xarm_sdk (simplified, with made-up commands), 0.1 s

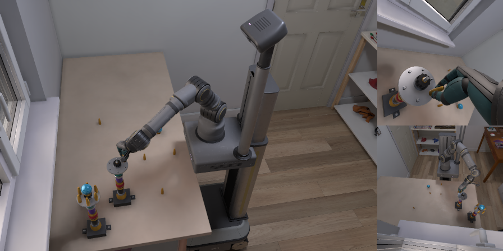R 489 185 277, 1 0 -100, 51 -86 0, 0, tips 13 30 104, 14 48 105, 6 38 53. Base. Camera 467 1190 1453, -17 -69 -70, -98 19 5
arm.set_servo_cartesian([489.2, 184.6, 277.3, 179.8, -0.5, 30.7])
arm.set_gripper_position(2)
arm.move_thumb(12.9, 30.2, 103.8)
arm.move_index(13.5, 48.5, 105.0)
arm.move_middle(5.6, 37.5, 53.0)
base.move(0.0, 0.0, 0.0)

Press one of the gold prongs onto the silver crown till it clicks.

arm.set_servo_cartesian([488.6, 184.6, 282.1, 180.0, 0.0, 30.6])
arm.set_gripper_position(0)
arm.move_thumb(18.2, 63.3, 85.2)
arm.move_index(20.5, 15.7, 84.2)
arm.move_middle(5.5, 37.7, 53.6)
